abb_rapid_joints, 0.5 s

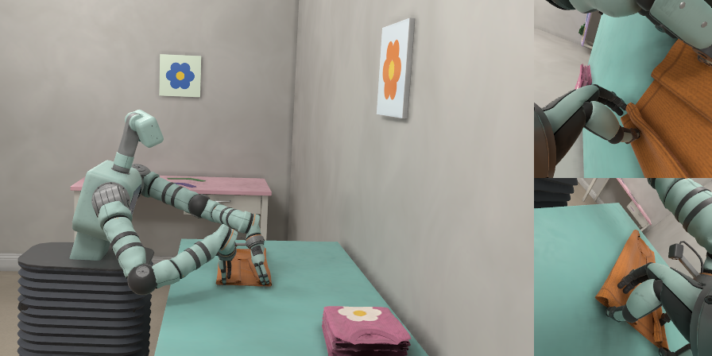R joints 36 48 -10 110 115 -99 -15, 485 -200 20, 4 8 -100, 13 99 9, 37, tips 12 15 104, 18 64 106, 3 64 106. L joints 94 -2 -55 40 81 -59 -23, 616 -206 21, 34 5 -94, -6 100 3, 37, tips 13 -15 105, 18 -64 106, 4 -64 105. Torso joints 135. Base. Camera 470 -2192 656, 7 99 -14, 100 -7 4
T_ROB_R: MoveAbsJ [36.5,48.1,-9.9,109.6,115.0,-99.4,-14.7], vmax, fine, tool0;
T_ROB_R: g_MoveTo 36.9;
T_ROB_R: Set_thumb [12.4,14.5,104.5];
T_ROB_R: Set_index [18.1,63.8,105.7];
T_ROB_R: Set_middle [3.3,64.3,105.5];
T_ROB_L: MoveAbsJ [93.5,-2.0,-55.3,39.9,81.2,-59.3,-22.6], vmax, fine, tool0;
T_ROB_L: g_MoveTo 36.7;
T_ROB_L: Set_thumb [12.7,-14.8,104.8];
T_ROB_L: Set_index [17.7,-64.4,105.6];
T_ROB_L: Set_middle [3.5,-63.8,105.0];
Set_torso [134.7];
Set_base [0.0,0.0,0.0];

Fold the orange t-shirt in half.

T_ROB_R: MoveAbsJ [36.2,47.7,-10.0,109.4,114.4,-99.2,-15.2], vmax, fine, tool0;
T_ROB_R: g_MoveTo 36.8;
T_ROB_R: Set_thumb [12.6,14.3,104.5];
T_ROB_R: Set_index [18.0,63.8,105.7];
T_ROB_R: Set_middle [3.4,64.4,105.5];
T_ROB_L: MoveAbsJ [93.5,-2.4,-55.2,38.9,81.3,-58.9,-23.6], vmax, fine, tool0;
T_ROB_L: g_MoveTo 36.6;
T_ROB_L: Set_thumb [12.2,-14.3,104.1];
T_ROB_L: Set_index [17.6,-64.1,104.9];
T_ROB_L: Set_middle [3.1,-64.5,105.1];
Set_base [-0.1,0.1,0.0];
